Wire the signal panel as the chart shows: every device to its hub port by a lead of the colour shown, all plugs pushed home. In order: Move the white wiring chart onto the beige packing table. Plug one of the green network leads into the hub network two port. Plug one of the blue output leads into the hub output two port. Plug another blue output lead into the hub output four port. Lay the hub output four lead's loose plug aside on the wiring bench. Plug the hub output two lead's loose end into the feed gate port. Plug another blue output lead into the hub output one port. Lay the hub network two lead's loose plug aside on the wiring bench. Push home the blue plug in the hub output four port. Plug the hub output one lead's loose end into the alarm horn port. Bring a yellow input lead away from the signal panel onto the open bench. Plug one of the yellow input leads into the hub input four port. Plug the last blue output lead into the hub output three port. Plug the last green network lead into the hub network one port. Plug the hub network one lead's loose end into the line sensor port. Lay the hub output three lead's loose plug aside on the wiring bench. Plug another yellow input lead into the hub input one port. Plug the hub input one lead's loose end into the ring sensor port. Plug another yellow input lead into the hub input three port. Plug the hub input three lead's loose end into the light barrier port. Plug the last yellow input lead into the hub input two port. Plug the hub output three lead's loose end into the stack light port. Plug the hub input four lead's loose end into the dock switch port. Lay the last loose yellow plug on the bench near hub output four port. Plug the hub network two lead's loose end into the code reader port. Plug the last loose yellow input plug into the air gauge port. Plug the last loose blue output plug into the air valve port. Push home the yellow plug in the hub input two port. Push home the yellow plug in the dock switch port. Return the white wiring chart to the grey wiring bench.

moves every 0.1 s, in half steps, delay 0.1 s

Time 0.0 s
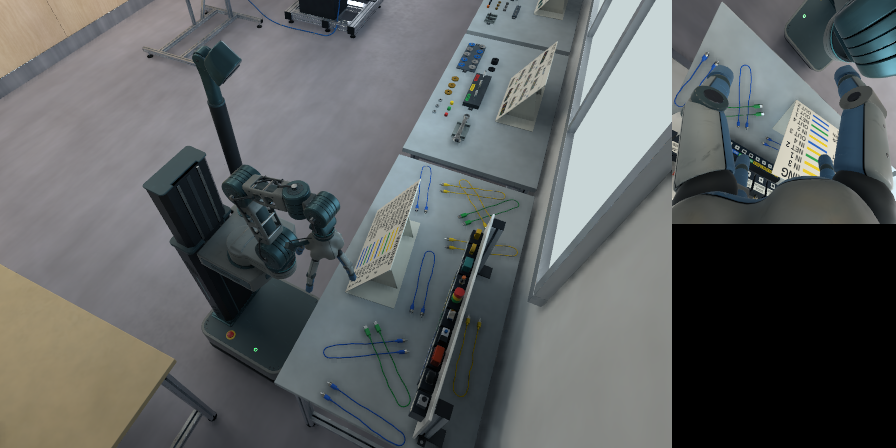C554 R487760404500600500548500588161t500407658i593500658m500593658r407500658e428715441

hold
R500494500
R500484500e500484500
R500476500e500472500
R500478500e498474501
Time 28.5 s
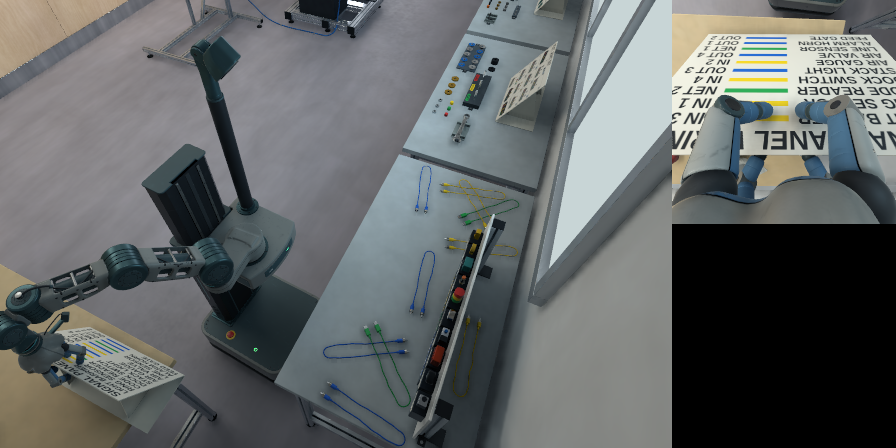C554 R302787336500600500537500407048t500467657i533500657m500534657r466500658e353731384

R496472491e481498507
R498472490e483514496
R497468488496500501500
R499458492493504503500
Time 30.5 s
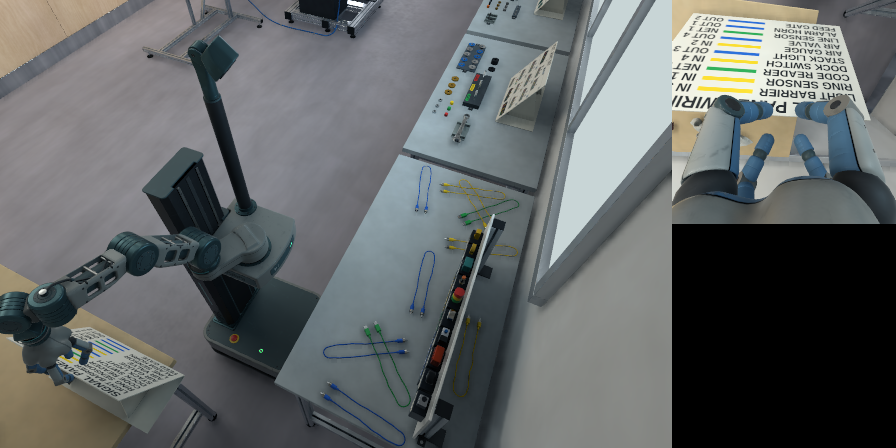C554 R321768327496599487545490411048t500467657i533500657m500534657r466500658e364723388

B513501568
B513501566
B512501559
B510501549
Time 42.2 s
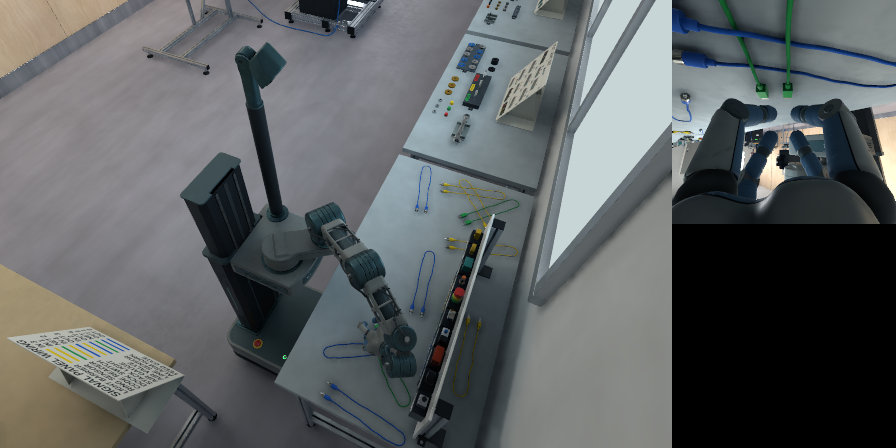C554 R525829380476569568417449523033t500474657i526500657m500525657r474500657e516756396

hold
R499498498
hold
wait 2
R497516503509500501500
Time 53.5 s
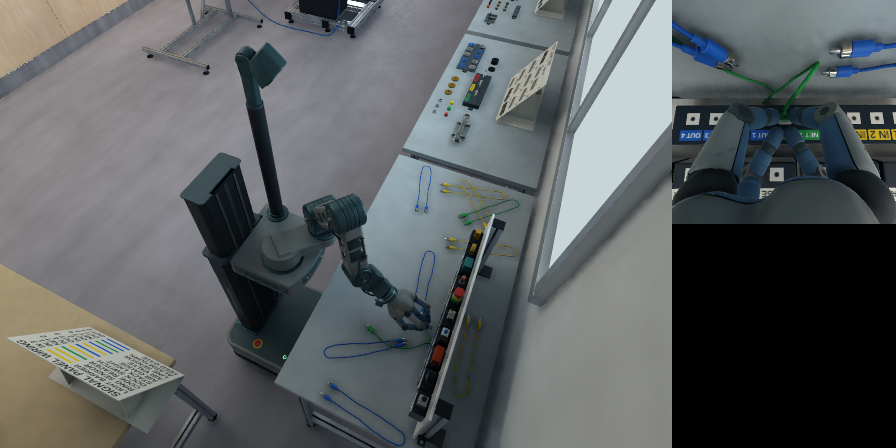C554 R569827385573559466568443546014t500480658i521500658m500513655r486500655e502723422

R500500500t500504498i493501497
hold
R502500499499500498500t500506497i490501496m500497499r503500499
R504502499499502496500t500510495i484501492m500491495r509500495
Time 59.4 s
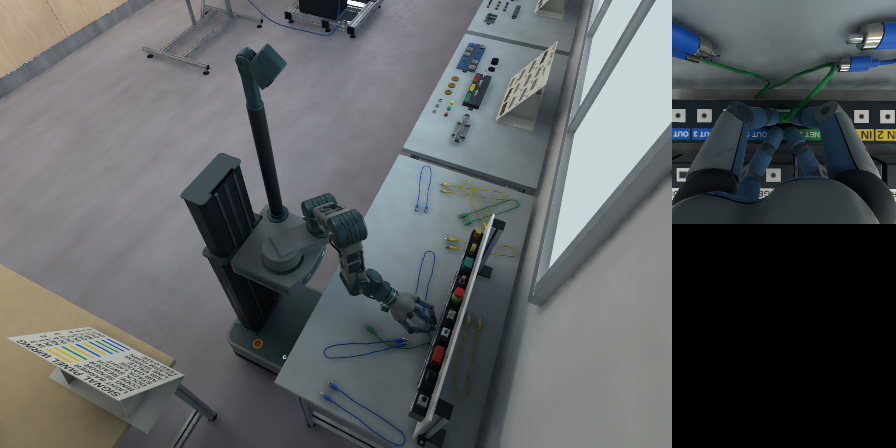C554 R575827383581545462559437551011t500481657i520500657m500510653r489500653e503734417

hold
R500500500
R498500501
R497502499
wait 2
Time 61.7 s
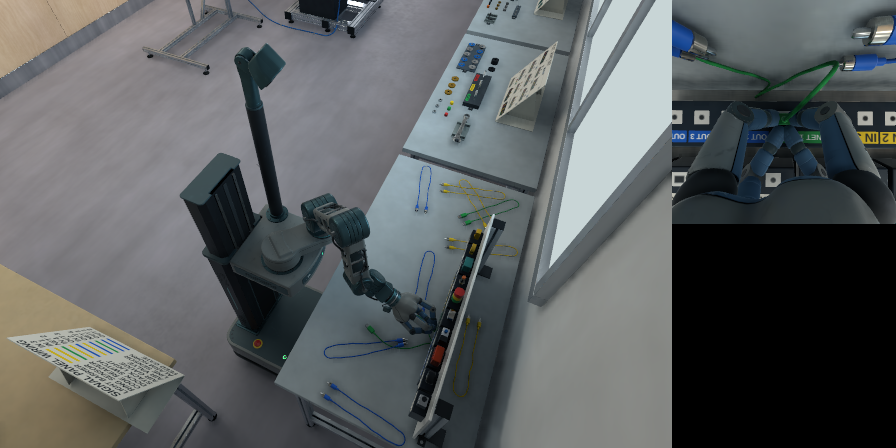C554 R576828382580547462560438550008t500482656i519500656m500508651r491500651e505733417

R504500499t500497500i503500500m500503500r497500500
R501500502t500497500i503500500m500503500r497500500
hold
R499502503
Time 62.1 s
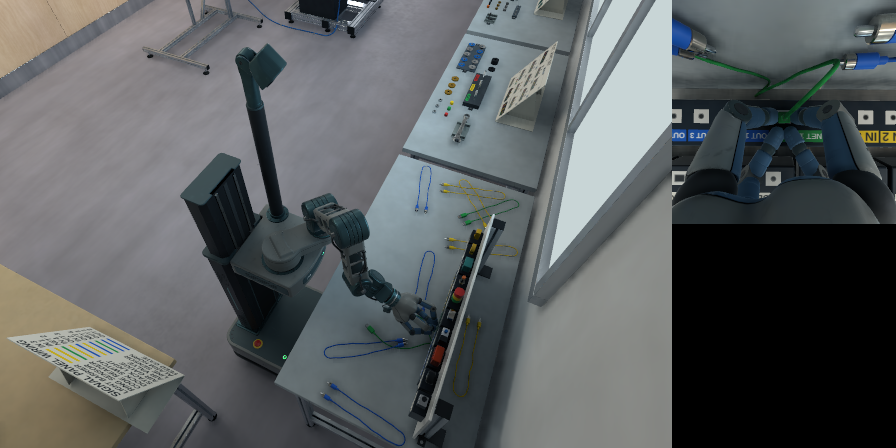C554 R576827382581545462559437551015t500478656i523500656m500512652r487500652e504734417

R497502503
R495500504t500501499i499500499
R489498506
R485496507
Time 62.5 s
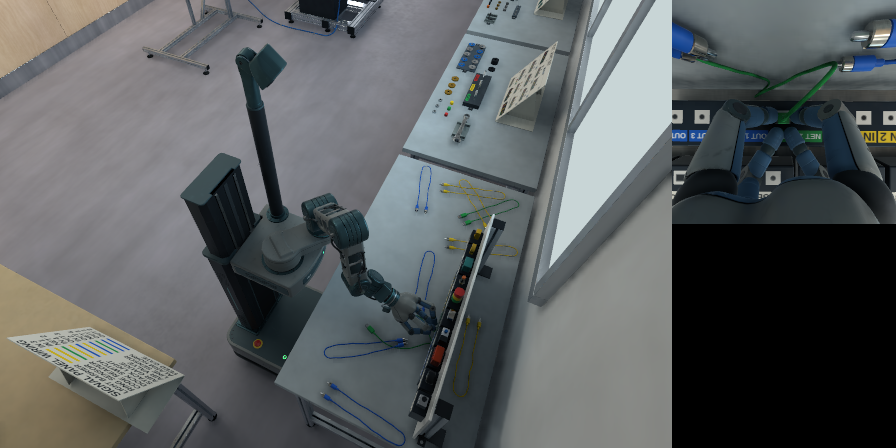C554 R575828383581545462559437551017t500477656i523500656m500513652r487500652e503734417

R478494511i499500500
R471490514
R458484520t500499501i501500501m500506502r495500502
R451482529500502500500t500498501i502500501m500509503r491500503
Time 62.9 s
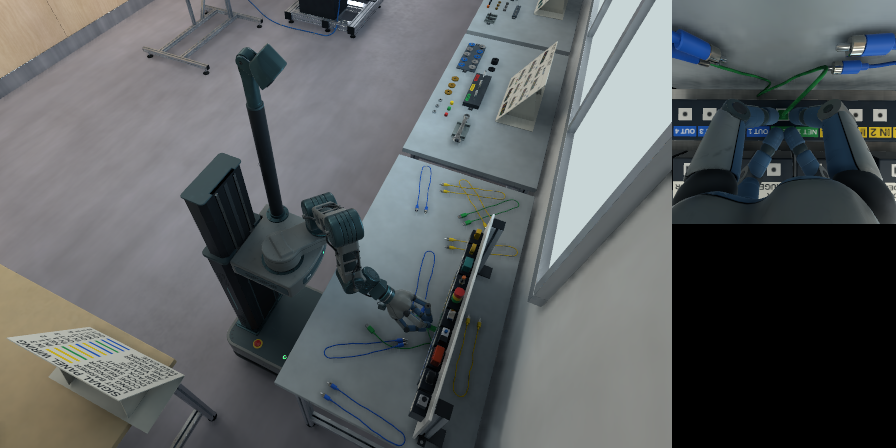C554 R571826385581545462559437551016t500477655i522500655m500513652r487500652e500733418

R454482534503514503500t500497502i503500502m500510504r490500504e477468544
R463486533504526505500m500508503r492500503e502456565
R476490529504528507500i502500501r495500502e526452565
R485500526505526509500m500503501e539454573
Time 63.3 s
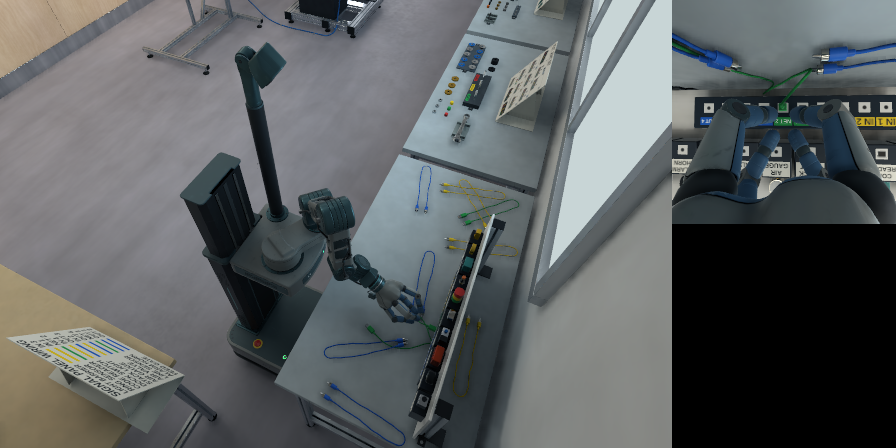C554 R561823392576547455565438544029t500475657i525500657m500522656r477500656e495727426

R493502517505526509500m500502501r498500501e542458600
R497492516502528506500
R497486511501528504500
R503486508503532503500
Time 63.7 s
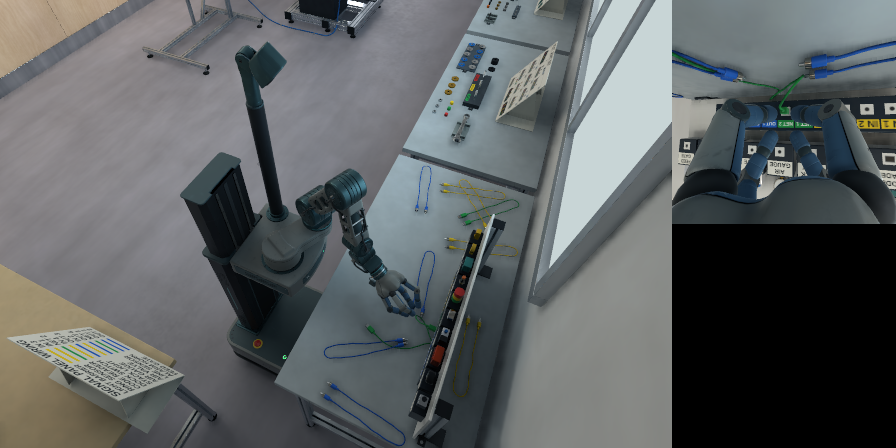C554 R559823397564553445574440529032t500474658i526500657m500525657r475500657e503719444

R504488511504536505500
R505490515504540505500
R509494514506542504500
R511496513506540504500
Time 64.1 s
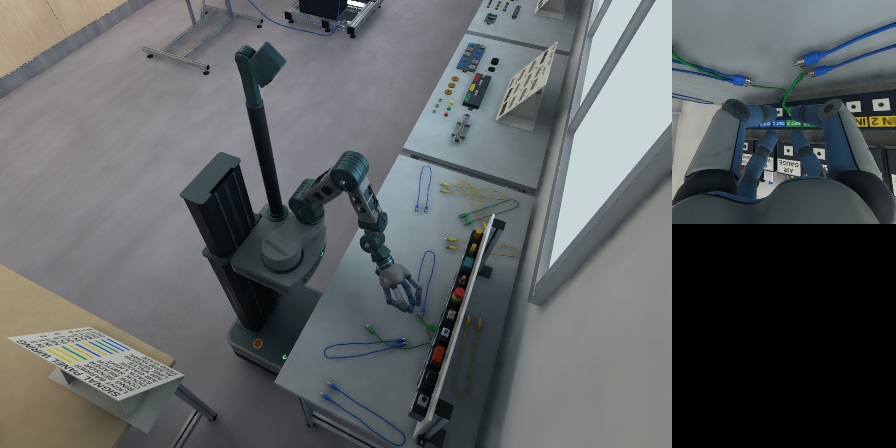C554 R559821399548557433581442509032t500474658i526500657m500525657r474500657e505720462

R511498515506538504500
R511498515508538504500
R511500515508538504500
R513502513508538504500
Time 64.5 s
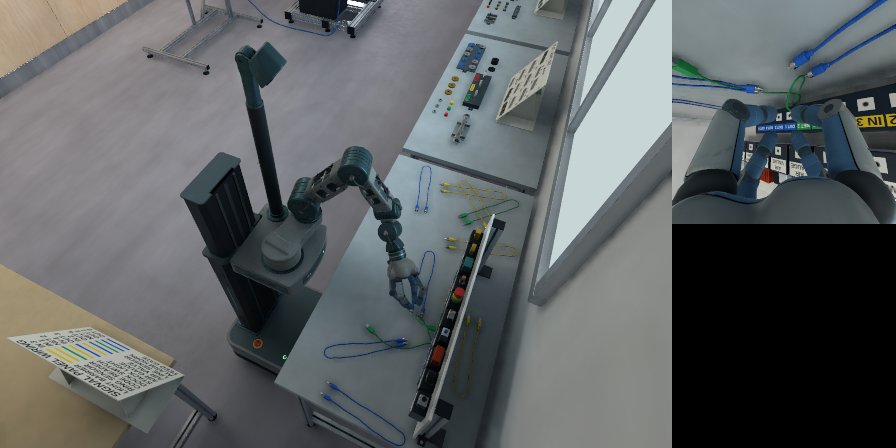C554 R560821402527562426581444483032t500474658i526500657m500525657r474500657e510724470

R513504513509538501500
R512506511509538501500
R512508511508536499500
R512510511508536499500
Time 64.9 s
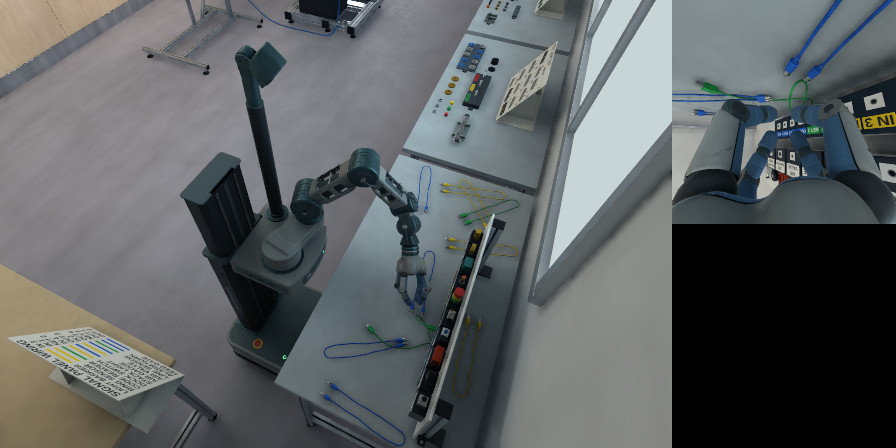C554 R562822405505567426574448457032t500474658i526500657m500525657r474500657e518728472

R511512509508536499500
R509520508508534499500
R508530506508528499500
R506528504506520498500
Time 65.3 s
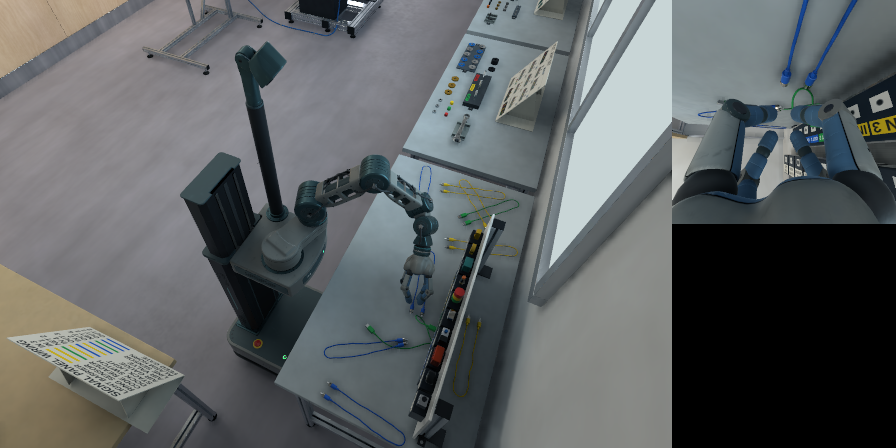C554 R563825407486572432559451436032t500474658i526500657m500525657r474500657e526735470

R503516501502510499500
R500504500
hold
hold
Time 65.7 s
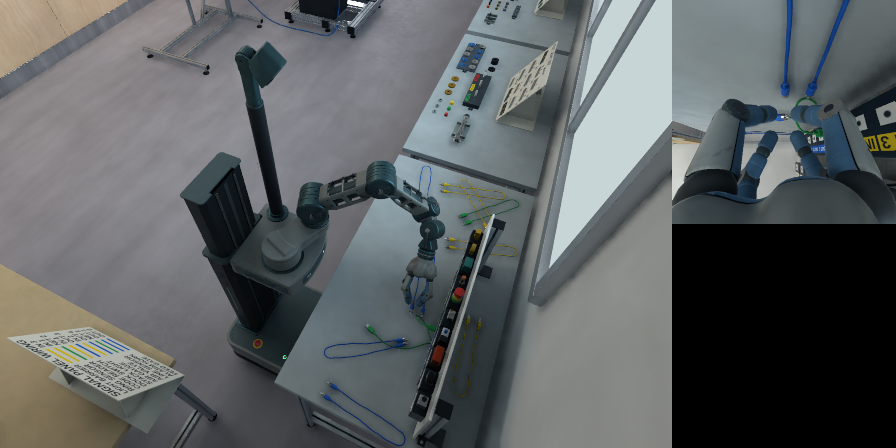C554 R564829408480573435552452430032t500474658i526500657m500525657r474500657e530739469

R499514496491500503500
R500530494479500507500
R503536495475500508500
R501534497477502506500
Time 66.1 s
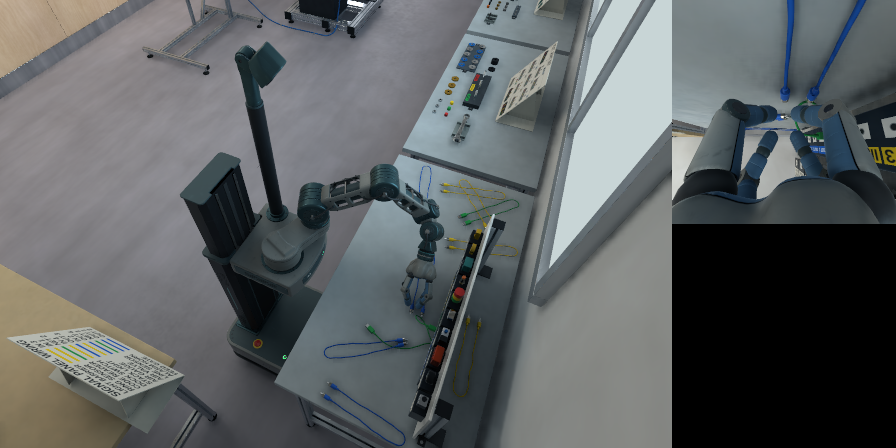C554 R564833407478566428554447435032t500474658i526500657m500525657r474500657e534744470

R499530498486502503500
R499526498
R499516498
R500508500t500505500i495500500m500495500r504500500
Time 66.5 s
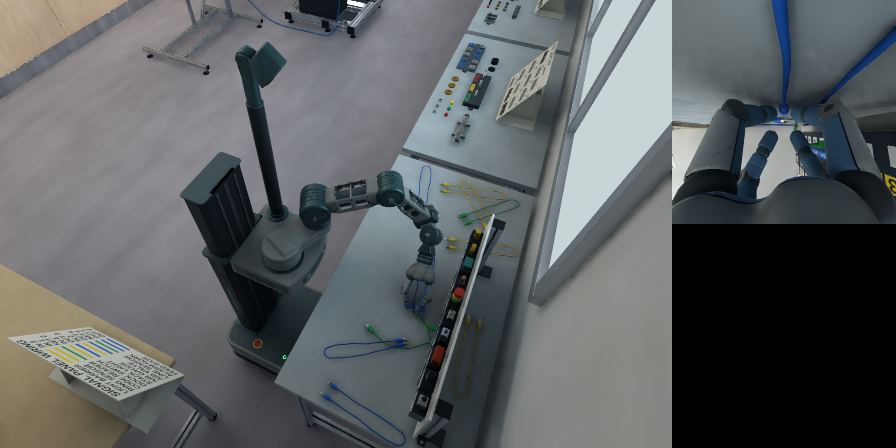C554 R564839406475559423554443438032t500474658i526500657m500525657r474500657e539754472

R501506502
R501506502t500505500i495500500m500495500r505500500
R501506502t500505500i495500500m500495500r505500500
R501506502t500500499i501500500m500496500r504500500
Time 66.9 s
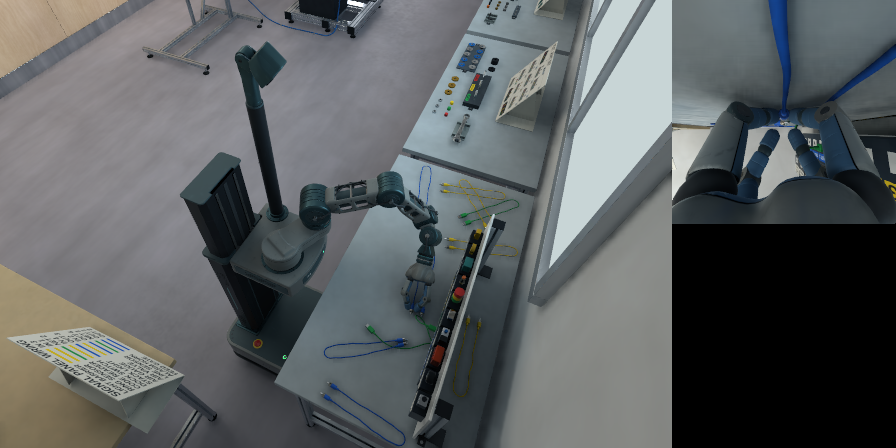C554 R564840406476559423554443439022t500480658i521500657m500521657r479500657e539755473

R501506502t500501499i498500499m500498499r501500499
Rt500504498i494500497m500495497r505500497
Rt500505498i493500497m500495497r505500497
hold
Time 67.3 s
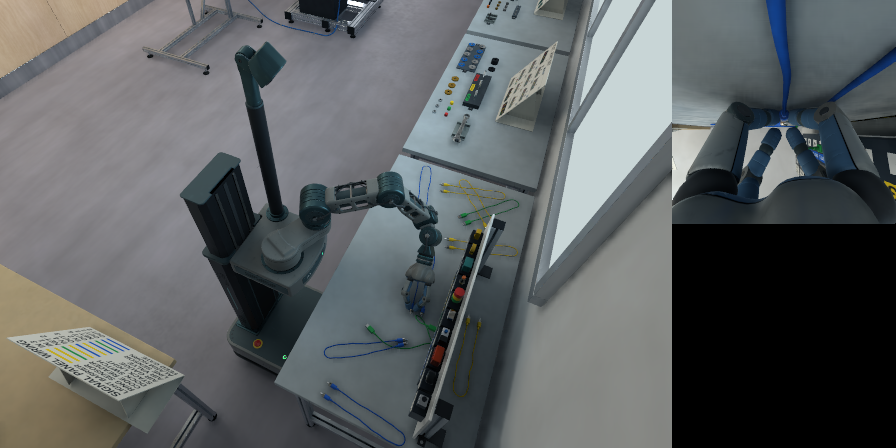C554 R564840407476559423554443439016t500481657i519500657m500516656r483500656e539755473

hold
R500496500
R500488500501498502500
R497474499498492501500t500503499i494500498m500501500r499500500e484482508
R497464497496482501500t500502499i496500498m500503501r497500501
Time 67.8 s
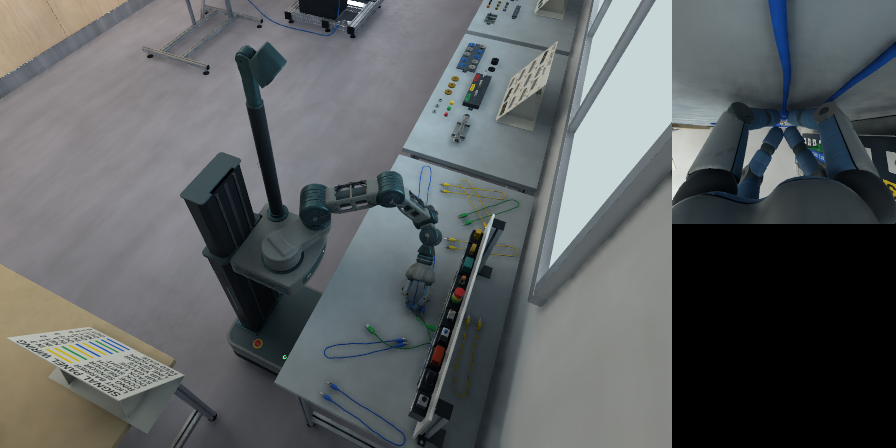C554 R564839407476559423555443439013t500481657i519500657m500513654r486500654e539754473

R496460495494472502500
R497464491494466500500i496500498
R496468487494464500500
R494470487494464500500
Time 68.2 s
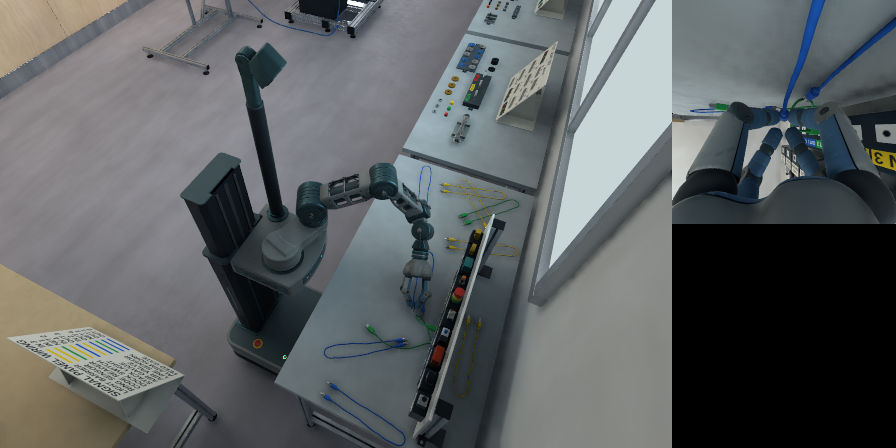C554 R564832405490556418566441452016t500480657i520500657m500516655r483500655e532746475

R494472487494464500500
R495474485493462498500
R494478483493462498500
R494480483493462498500
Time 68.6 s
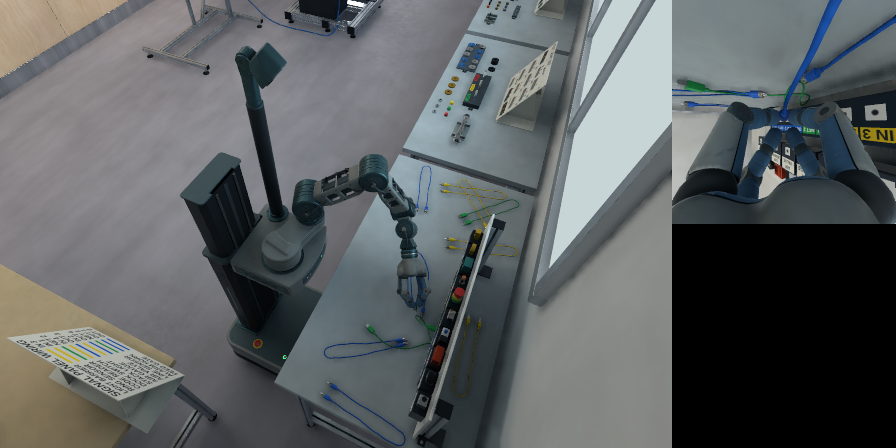C554 R564825402514552416575439475017t500480657i520500657m500516655r483500655e524736474

R496480482493462498500
R496480482493464498500
R496482480495464497500
R497486480494462496500
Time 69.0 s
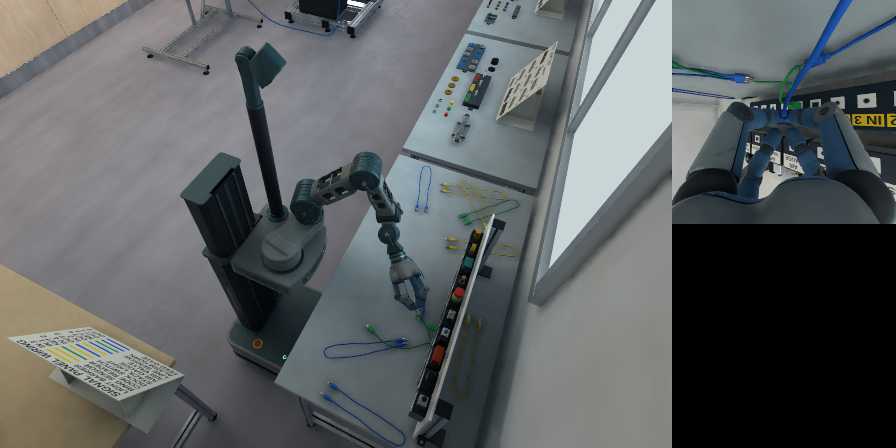C554 R563821399537548420578438499017t500480657i520500657m500516655r483500655e518729469

R497488478494462496500e474476441
R497490480496464495500e470472430
R499490484497472497500t500503499i494500498m500499500r501500500e480472433
R499496485497480499500t500504499m500498500r502500500e486478437
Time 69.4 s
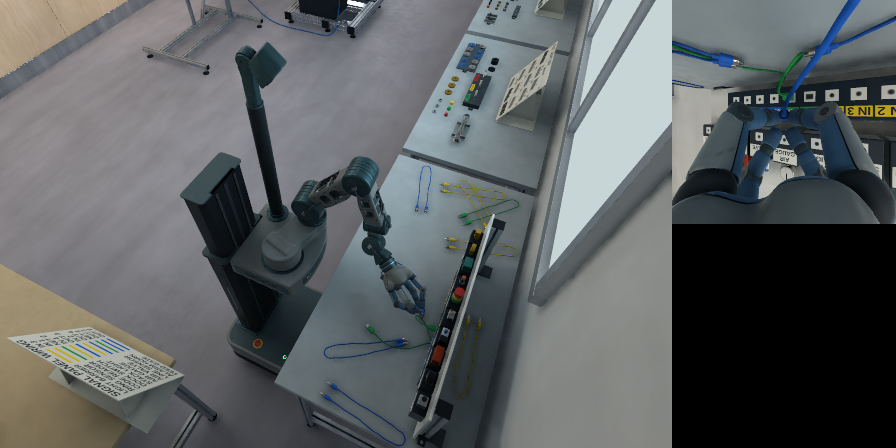C554 R563818395559543432574436523017t500480657i520500657m500516655r483500655e512724457

R501500491499484498500i493500497m500497499r503500499e484484440
R500504494501486497500t500505498i493500497e476490434
R502504493502486499500e463496426
R508496491499482498500
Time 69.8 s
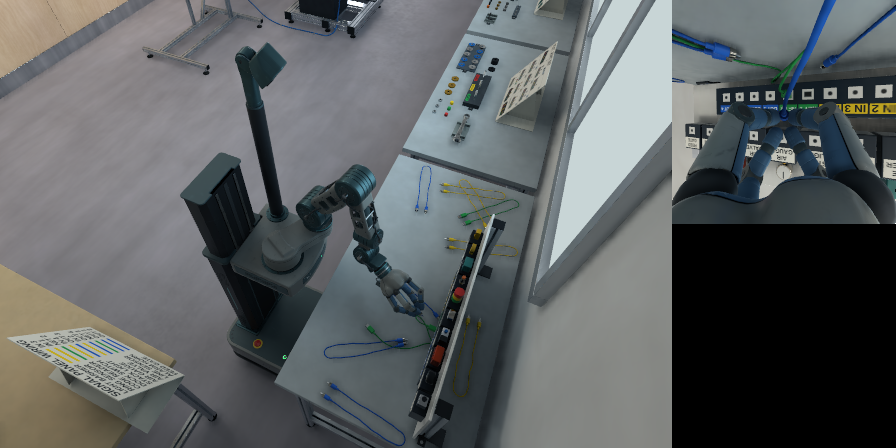C554 R563818393567542439570436532014t500481657i520500657m500514655r485500655e508721445

R513488487496476495500e443532422
R515488480496474493500e436542452
R516494480497470492500e443546462
R519506475497466492500e454554458
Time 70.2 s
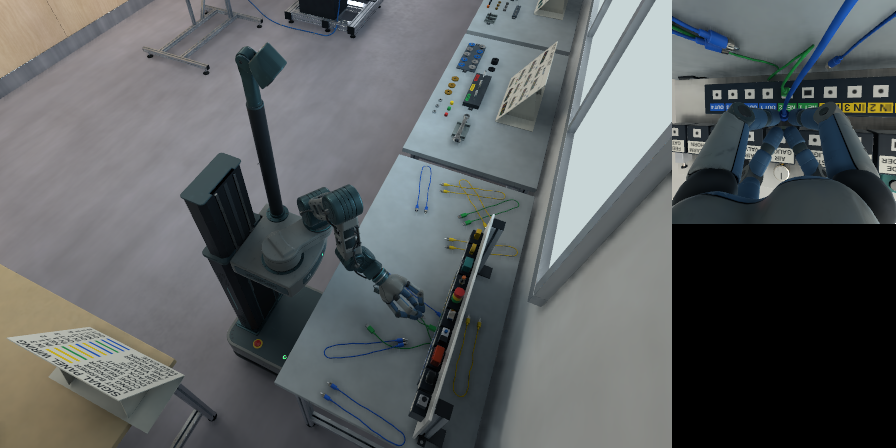C554 R564817390575540447564435542013t500481657i520500657m500513654r486500654e498725431

R524520471498472494500e477552457
R527528479499484496500
R525526487
R515516495
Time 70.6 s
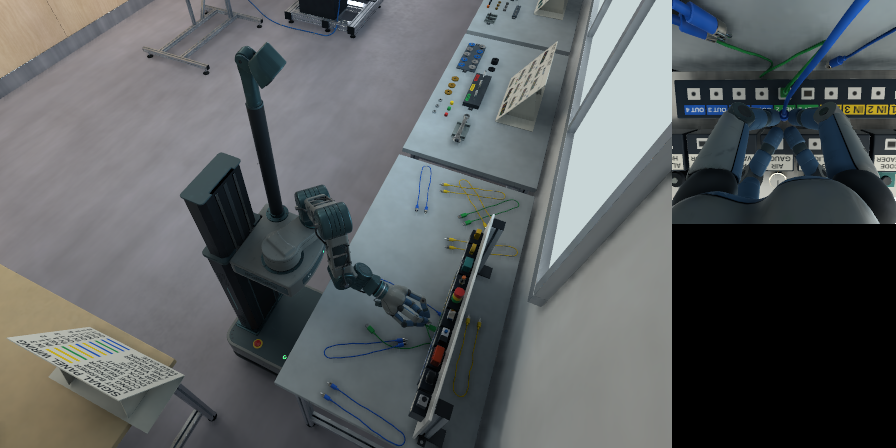C554 R569820385584536460553434553013t500481657i520500657m500513654r486500654e493735423

R504504499500498500500t500503498i494500497m500501500r499500500
Rt500502499i496500498m500503501r497500501
R500500500
hold
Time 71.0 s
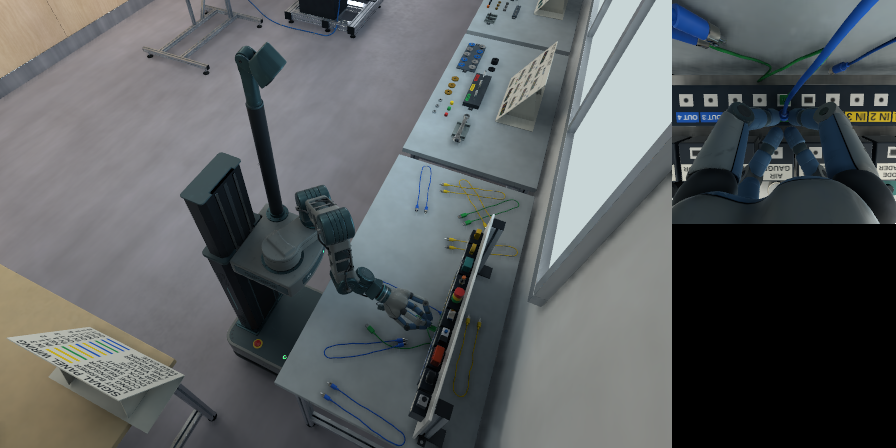C554 R571822384585536461552434553015t500481657i520500657m500514655r485500655e494737421

hold
hold
R506506498
R509510497t500502499i497500498
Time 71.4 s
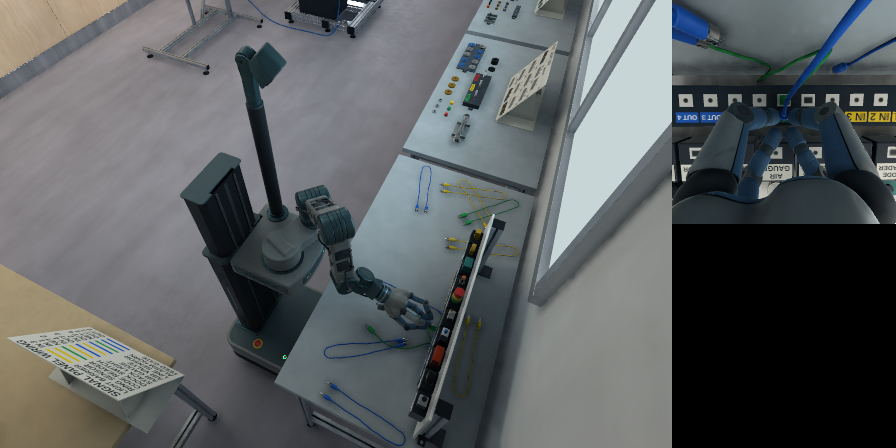C554 R571822385585536461552434553017t500480657i520500657m500516655r483500655e494737422

R508510497t500501500i499500500
R502506499t500499500i501500500m500501500r499500500
R500504500t500498500i502500500m500502500
R502504499r499500500
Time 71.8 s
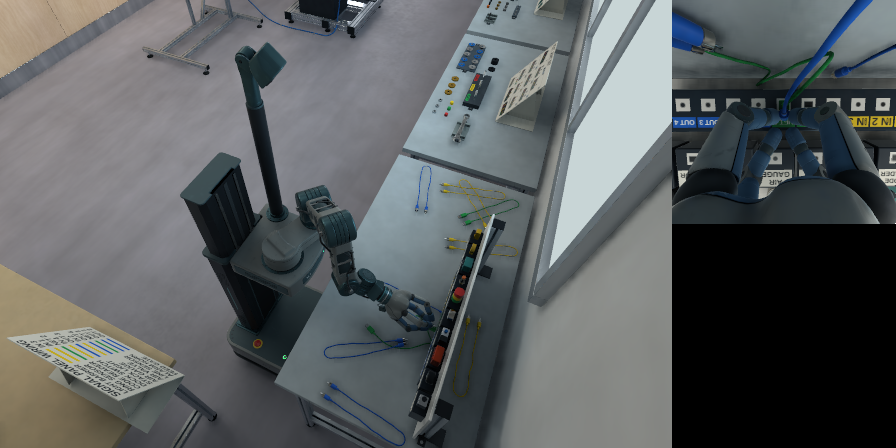C554 R572824384585536461552434553018t500479657i521500657m500516655r483500655e496739421

R502504499499500498500
R502504499
hold
hold
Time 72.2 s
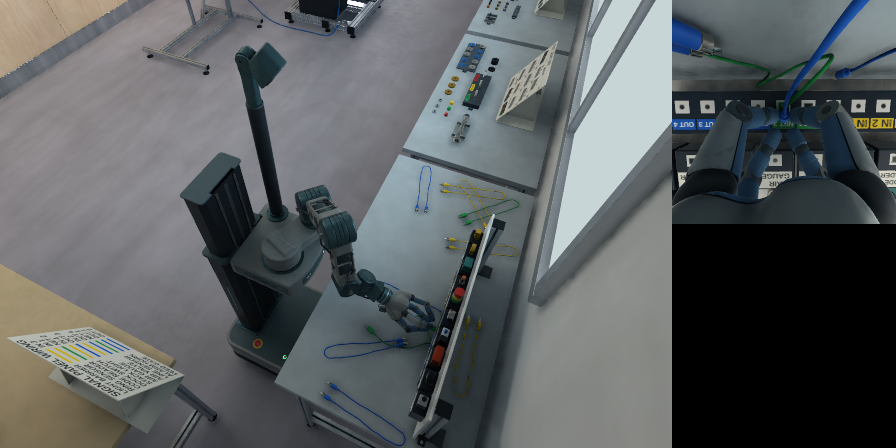C554 R572825384585535461552433554021t500478657i522500657m500518655r482500655e496740420

Rt500499500i501500500m500500502r500500502
hold
Rm500499502r501500502
Rt500503499i495500499m500499499r501500499
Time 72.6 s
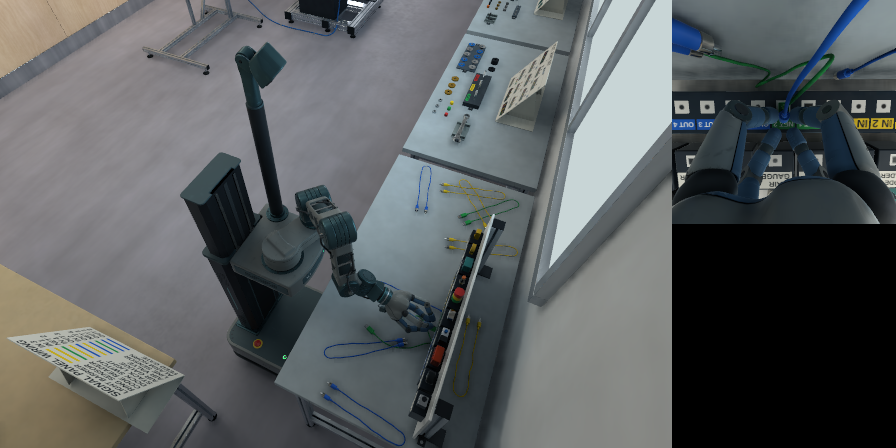C554 R572825384585535461552433554022t500477657i523500657m500518657r482500657e496740420

Rt500504499m500498498r502500498
Rt500504500i496500500m500499500r501500500
Rt500501500i498500499m500497500r503500500
Rt500501499i497500498m500497499r503500499
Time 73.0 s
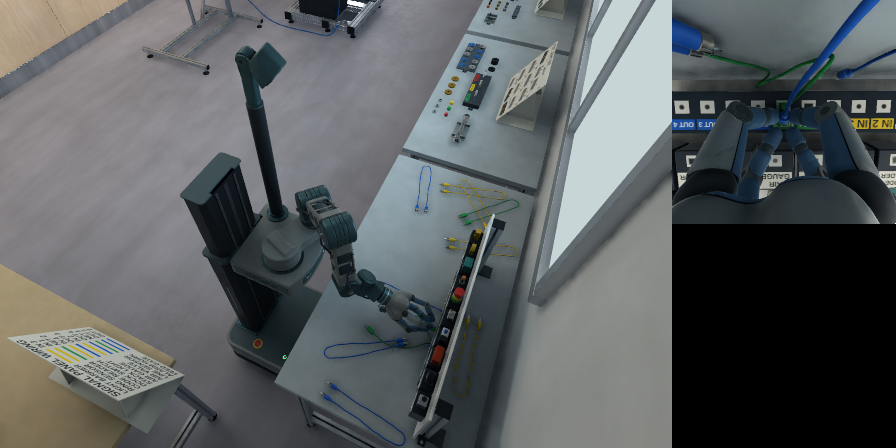C554 R572825384585535461552433554018t500479657i521500658m500516656r484500656e496740420

R498498501t500502499i495500498m500495499r504500499
R494494502m500497499r503500499
R490486501i496500499
R480478498501500504500
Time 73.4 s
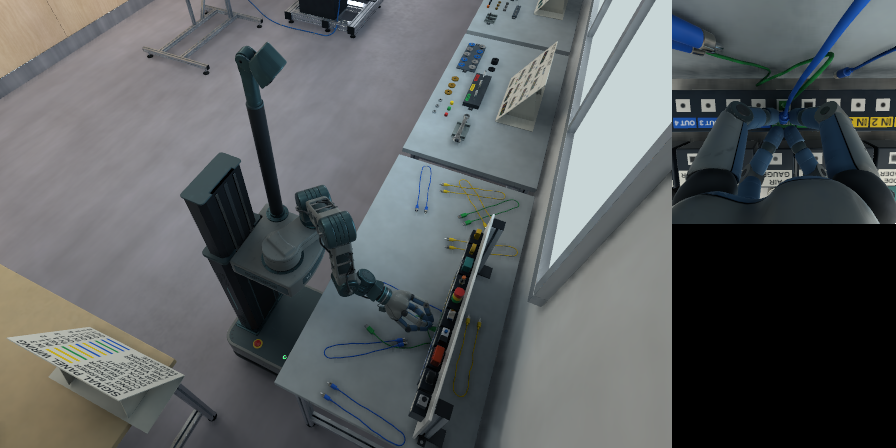C554 R572824384585535461552433554014t500479657i520500657m500512656r487500655e495740420

R468476487504500511500
R456488464509500520500
R454508444513500525500
R463522434513500525500
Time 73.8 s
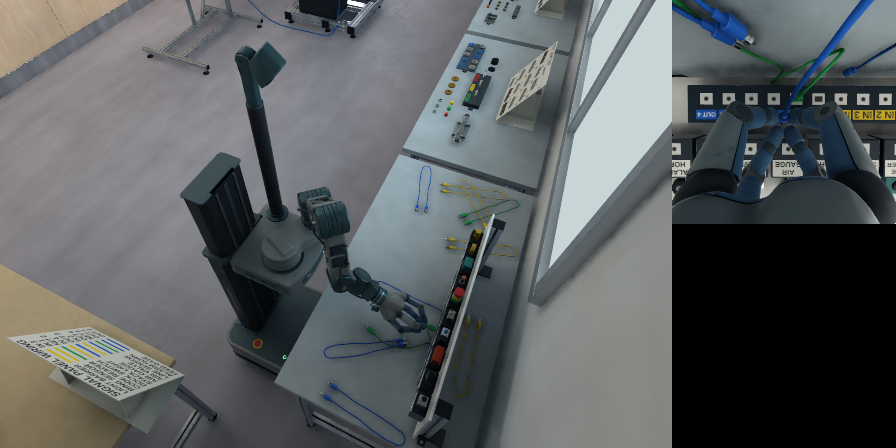C554 R564821379581545462559437551014t500479657i521500657m500512656r487500655e491731423

R475528439509500522500
R496528455508500516500
R509524470505500509500
R510514486
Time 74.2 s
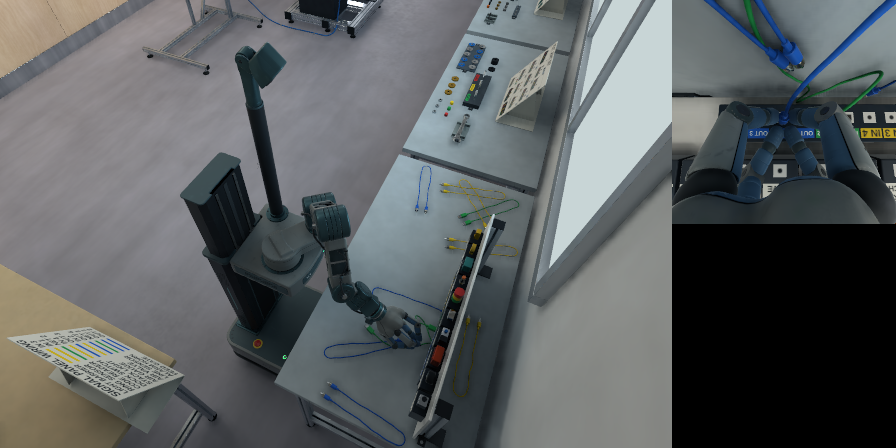C554 R560827368574558466567442547014t500479657i521500657m500512656r487500655e492729418

R503504497
hold
hold
hold
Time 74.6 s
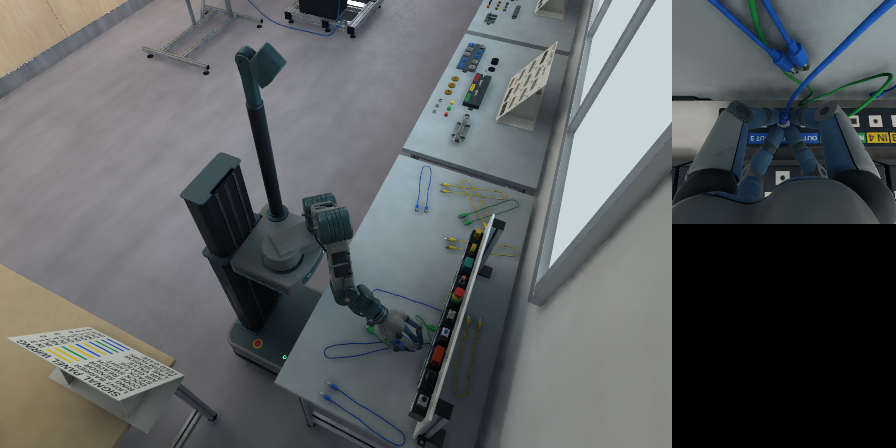C554 R561828367574559466567442546014t500479657i521500657m500512656r487500655e493730417

hold
hold
hold
R504500499501496504500t500505498i493499497m500496498r504500498
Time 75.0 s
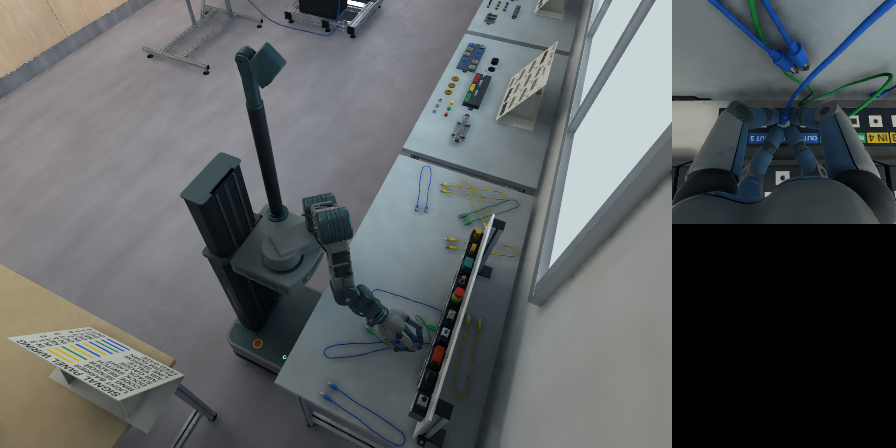C554 R561828367574559466567443546014t500479657i521500657m500512656r487500655e493730417

R505500496503492508500t500513494i480499490m500484491r516500491
R506500494503488509500t500522487i468500479m500472480r529500480
R507500496503488509500t500525485i464500474m500469476r531500476
R513500494t500523486i466500476r529500478
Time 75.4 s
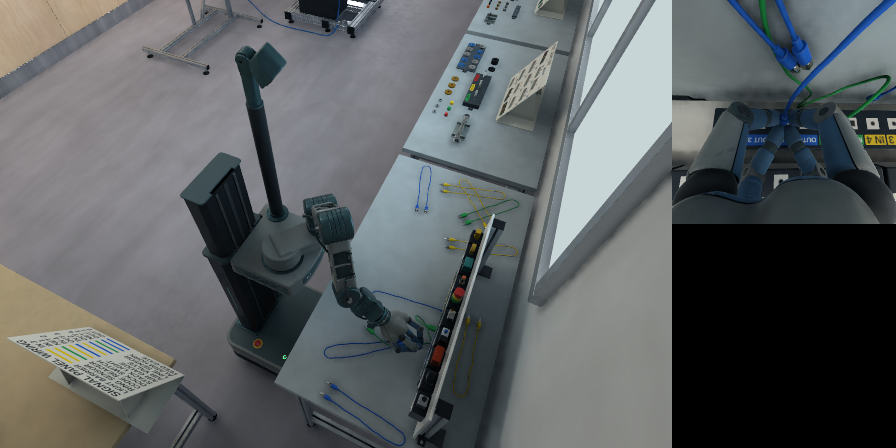C554 R562828366572563472567445550008t500482656i518500656m500509654r491500654e494729416

R516500492m500471477r529500477
R513500496
hold
Ri465499475
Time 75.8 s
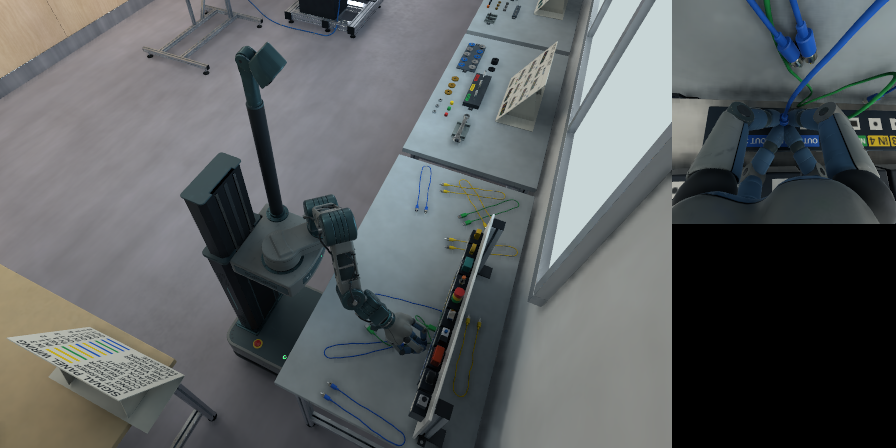C554 R565828365572564474567446551007t500482656i518500656m500508654r491500654e496729415

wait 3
R499500498
R501502497
R505502496
R509502497
